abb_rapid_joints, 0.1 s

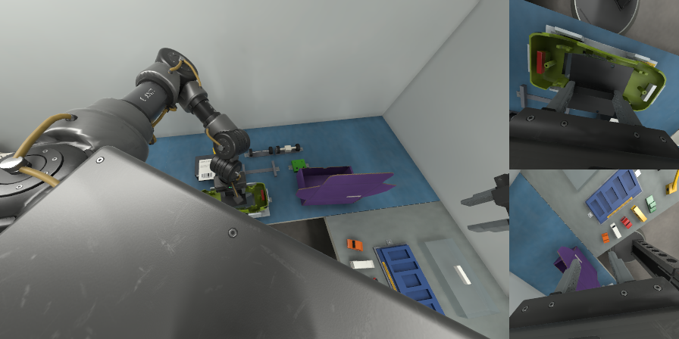R joints 126 55 -125 123 -75 14 55, 430 -379 1220, 0 0 -100, -99 -16 0, 52. L joints 79 29 -125 131 -63 -33 -135, 302 224 963, 0 0 -100, -61 79 0, 69. Torso joints 939. Base. Camera 109 30 1617, 44 22 -87, 45 -89 0
T_ROB_R: MoveAbsJ [126.4,54.8,-125.1,123.4,-75.1,14.4,55.1], vmax, fine, tool0;
T_ROB_R: g_MoveTo 52.4;
T_ROB_L: MoveAbsJ [78.7,28.8,-125.4,131.2,-63.5,-33.5,-134.8], vmax, fine, tool0;
T_ROB_L: g_MoveTo 68.9;
Set_torso [939.4];
Set_base [0.0,0.0,0.0];

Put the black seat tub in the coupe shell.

T_ROB_L: MoveAbsJ [75.9,28.9,-125.5,128.4,-62.0,-35.2,-142.0], vmax, fine, tool0;
T_ROB_L: g_MoveTo 58.9;
